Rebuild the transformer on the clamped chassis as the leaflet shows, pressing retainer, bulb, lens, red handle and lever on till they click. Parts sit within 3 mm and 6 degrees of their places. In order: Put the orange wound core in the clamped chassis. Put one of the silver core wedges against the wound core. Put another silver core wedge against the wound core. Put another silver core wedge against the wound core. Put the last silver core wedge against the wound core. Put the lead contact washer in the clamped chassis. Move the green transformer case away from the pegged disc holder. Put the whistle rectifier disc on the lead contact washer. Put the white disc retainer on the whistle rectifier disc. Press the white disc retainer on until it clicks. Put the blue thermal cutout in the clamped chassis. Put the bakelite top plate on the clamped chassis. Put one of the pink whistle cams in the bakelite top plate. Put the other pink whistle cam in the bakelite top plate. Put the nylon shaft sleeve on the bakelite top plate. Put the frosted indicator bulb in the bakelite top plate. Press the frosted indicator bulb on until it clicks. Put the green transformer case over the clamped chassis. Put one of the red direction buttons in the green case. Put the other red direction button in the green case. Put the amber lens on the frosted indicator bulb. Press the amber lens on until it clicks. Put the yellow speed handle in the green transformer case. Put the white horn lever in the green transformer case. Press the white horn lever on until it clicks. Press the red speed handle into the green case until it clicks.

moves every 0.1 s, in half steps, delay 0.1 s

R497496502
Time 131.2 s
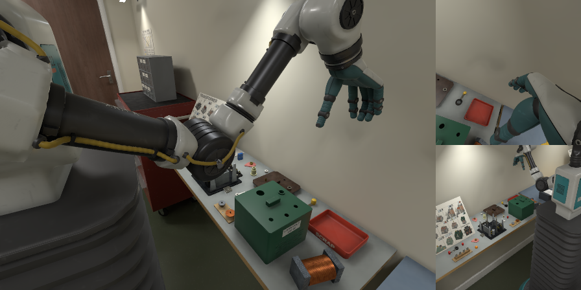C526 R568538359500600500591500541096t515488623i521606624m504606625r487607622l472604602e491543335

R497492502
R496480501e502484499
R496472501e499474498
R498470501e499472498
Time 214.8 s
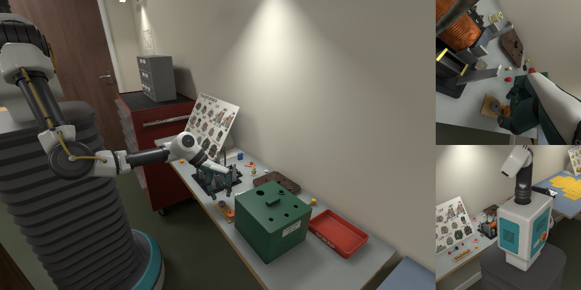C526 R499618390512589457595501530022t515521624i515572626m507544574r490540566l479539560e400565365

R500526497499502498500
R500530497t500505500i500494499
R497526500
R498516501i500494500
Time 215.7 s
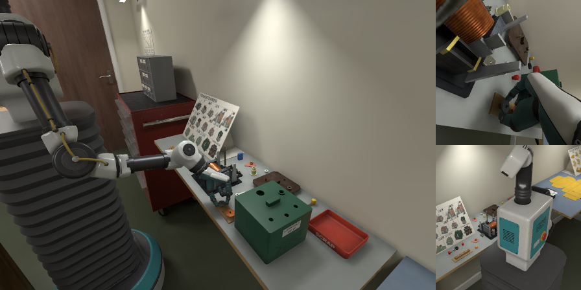C526 R500625389513589456596501529012t515527624i515566626m507544574r490540566l479539560e399567369

Rt501511497i502487496r500500497l501500497
Rm500500497r500500497
R498496501t501511497m500500497r500500497l501501497
R498492501m500500497r500500497
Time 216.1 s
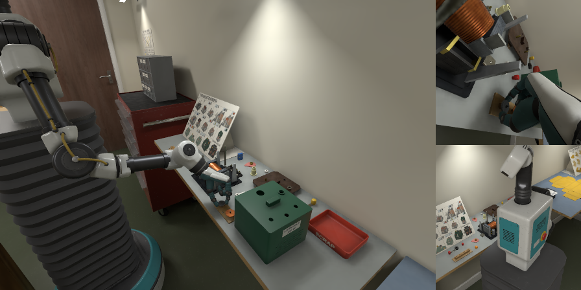C526 R500625389513589456596501529011t515528624i515564625m507544571r490540563l479539557e399567369

R498486501m500500497r500500497l500500498
R498476501m500500497r500500497l500500498
R498472501
R498474501m500500497r500501497l500501498
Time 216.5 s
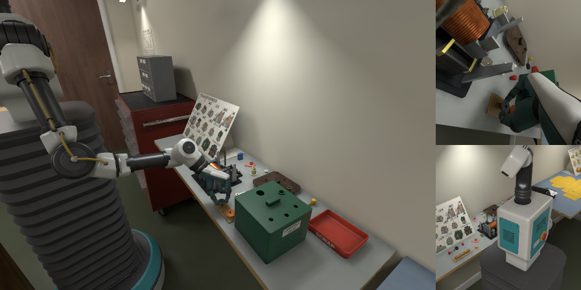C526 R500622389513589456596500529011t515528624i515564625m507544567r490540559l479540554e400566367

R500482503
R500488503m500500497l500501498
Rm500501498r499501499
hold
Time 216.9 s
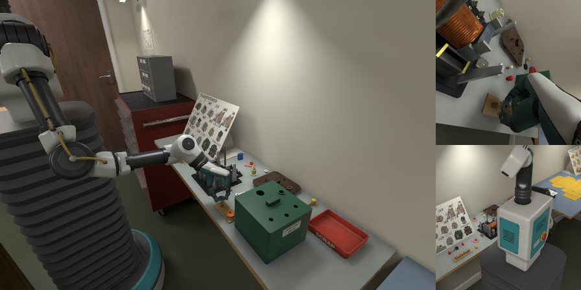C526 R500620389513589456596501529011t515528624i515564625m507545563r490542557l478541551e400565366

hold
R495484511500502500500t502511497r500501499l500501500
R489470523500504500500
R478446542500508500500
R472430557501512502500
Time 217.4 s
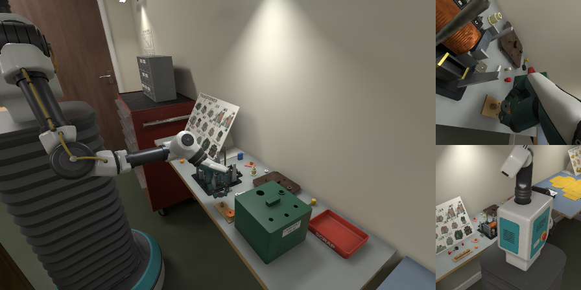C526 R498615393511589456596501526011t516528624i515564625m507545563r490543556l478542551e399566367

R468418569503514500500
R466416573503516500500
R462420581502518499500
R460428585500518500500
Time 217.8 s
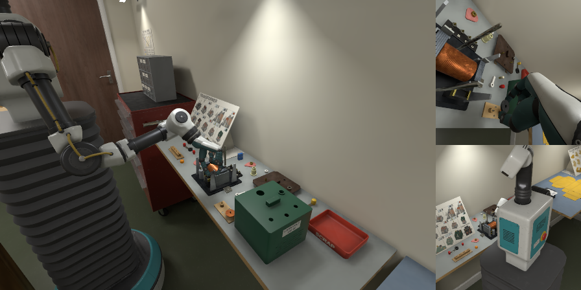C526 R492600405508590457598500517011t516528624i515564625m507545563r490543556l478542551e399569375

R457438592501518502500
R456446593501518502500
R458468586500520500500
R463492575500520500500
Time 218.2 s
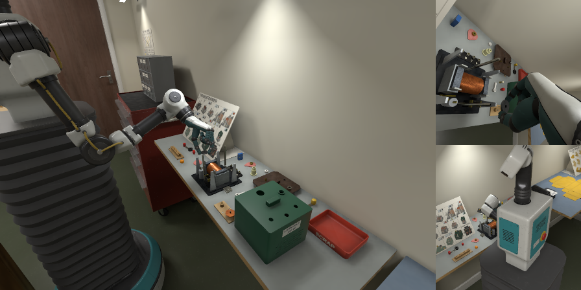C526 R482588425502590457600500503011t516528624i515564625m507545563r490543556l478542551e395573405

R474526553500516500500
R485550530500510500500
R494564512
R495566503t500511497
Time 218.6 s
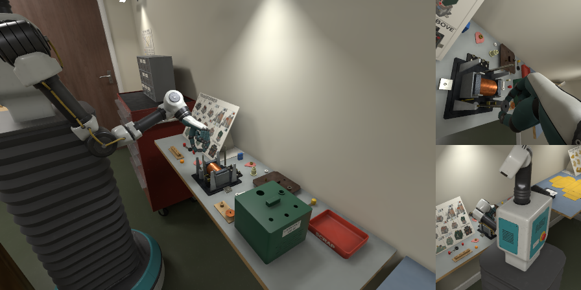C526 R478597433498590457600500495011t516528624i515564625m507545563r490543556l478542551e390573413

R496566501
R496560501
R498544501
R498528501
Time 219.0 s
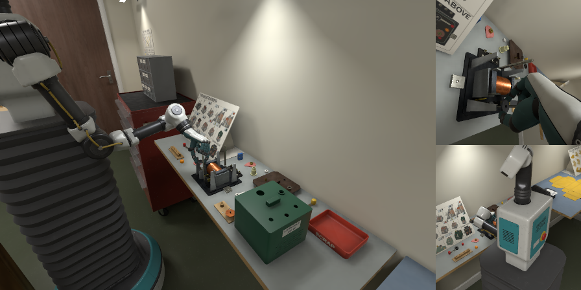C526 R478609433498590457600500495011t516528624i515564625m507545563r490543556l478542551e388574412

R498512501
R497504500
hold
hold
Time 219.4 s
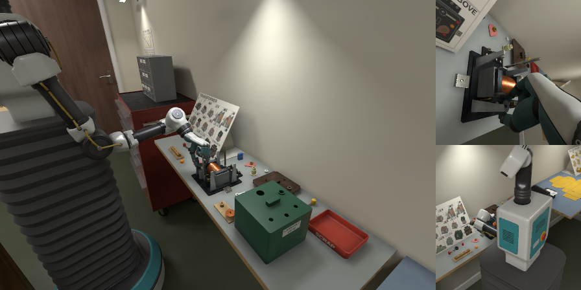C526 R478612433498590457600500495011t516528624i515564625m507545563r490543556l478542551e388574412

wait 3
R499502498
R499506498
R499510498
R499510498
R499510498
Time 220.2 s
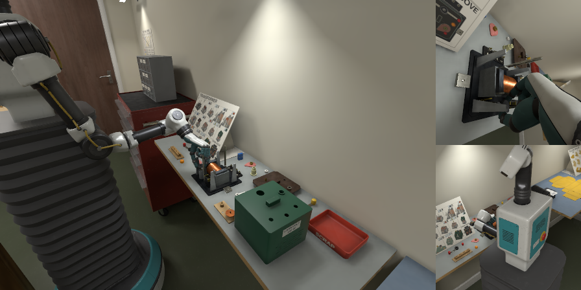C526 R478613433498590457600499495011t516528624i515564625m507545563r490543556l478542551e388574411

R497510500
R497512500
R497512500
R499510498r500501500
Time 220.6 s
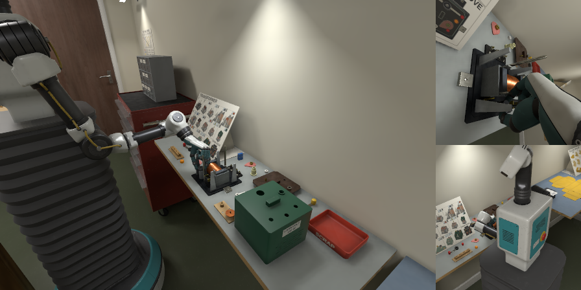C526 R478616433498590457600499495011t515528624i515564625m507545563r490543556l478542551e388574411

R499506498
hold
hold
R498496501t500509498i501490498
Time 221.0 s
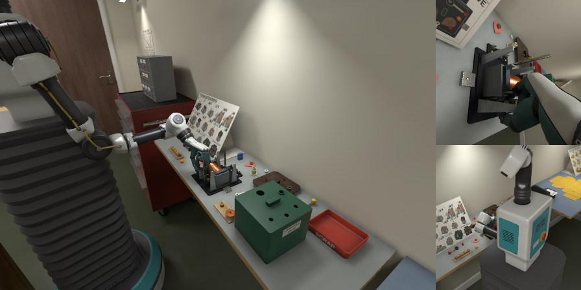C526 R478617433498590457600499495011t515528624i515564625m507545563r490543556l478542551e388574411

R498492501503498500500t500504499i500496499
Rt500499500i500501500
R499492498503498500500t500497500i500502500
R499488498
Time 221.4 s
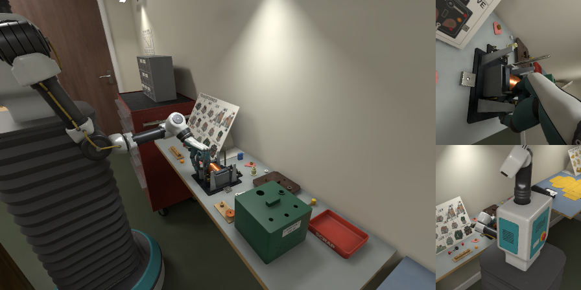C526 R478617433499591458600500496014t515527624i515566625m507545563r490543556l478542551e387574411

R499478498
R500460500t501500500
R500444500
R500442500t500501500
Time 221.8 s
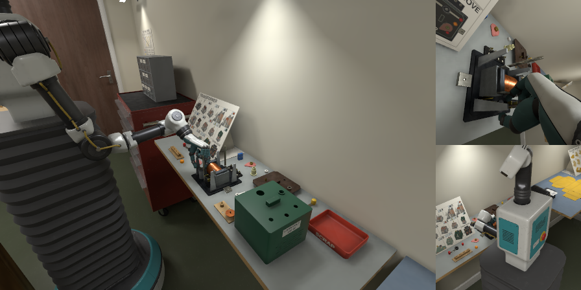C526 R478612433499591458600500496015t515526624i515566625m507545563r490543556l478542551e387574410

R498454501i500501500m500499502r500499502l500499501
R498472501t500499500i500502500m500499506r500498503l500498503
Rr500497504l501498505
Rt500498501m499501505r500499505l500499503
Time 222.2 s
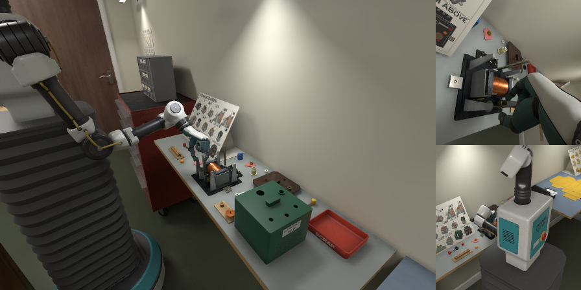C526 R478604433499591459600500496016t515525624i515568625m507544568r490541559l478540554e388574411

Ri500501500m499501504r500500504
Rr500500504l500500502
Rt500499500i500502500r500500502
Rt499492502i499510502m500500501
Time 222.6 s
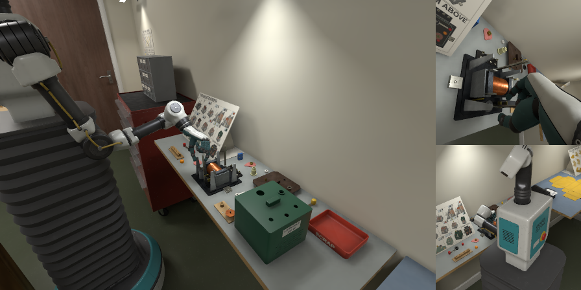C526 R478605433498591458600500496018t515524625i515570625m506545571r490541564l478540557e388574411

Rt499479501i499522501m500500502r500500501
Rt500470499i500527499l501500501
Rt501473497i501524497r500500501
Rm500499501r500500501l500500501
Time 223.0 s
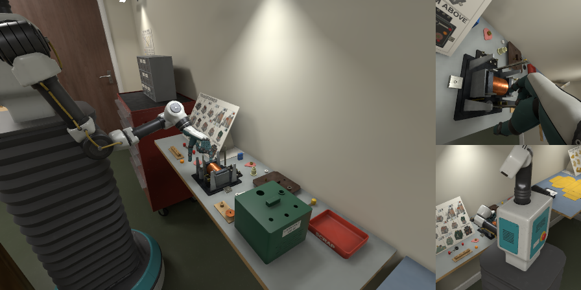C526 R478605433499591458600500496063t515494625i515600625m506544573r490541565l479540558e389574411

Rl500500501
hold
Rl500499501
R500488500500498500500t500511501i500488501
R505474494503496500500t500516501
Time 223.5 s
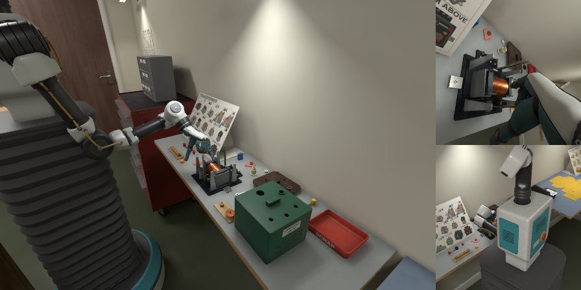C526 R478605433499591458600500496071t515488623i515604624m506544574r490541566l478539559e389574411

R519456479510488500500t500514498i500488497
R537444459518478502500t500510493i500490488
R554444445524468503500t500507491i500493490
R560458440528464505500t500503494i500497492
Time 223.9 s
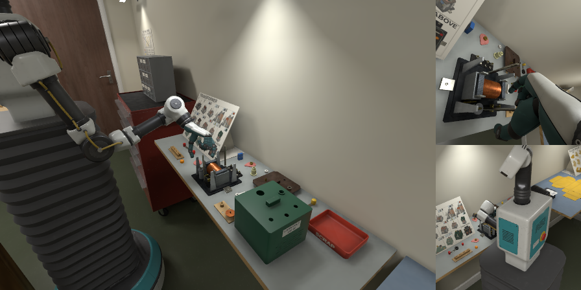C526 R484596427502594466600501507041t515507620i515583618m506544574r490541566l478539559e397573397

R559470438528464505500t500505492i500498495
R547478449522472504500t500503498i500498499
R533482467517480503500t500506498i500495499m500500498r500500498l501501498
R517488486t500501499i500499499m500500501r500499500l501500500
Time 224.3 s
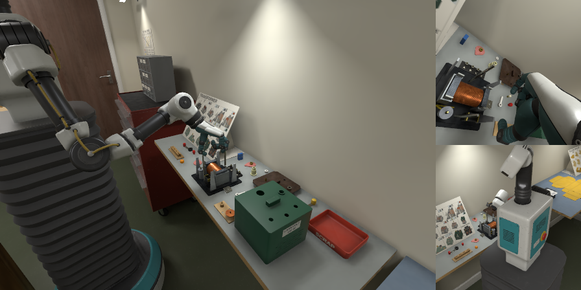C526 R495591416505598483596501529035t516513613i515581613m506544574r490541566l478539559e408562369

R505494497504496499500t500503498i500497498m500500499r500500499l501500500
Rt500505499i501495499m500500497r500500497l500500498
Rt500507499i501493499l500500497
Rt500497498i500504499m500500502r500500502l500500501
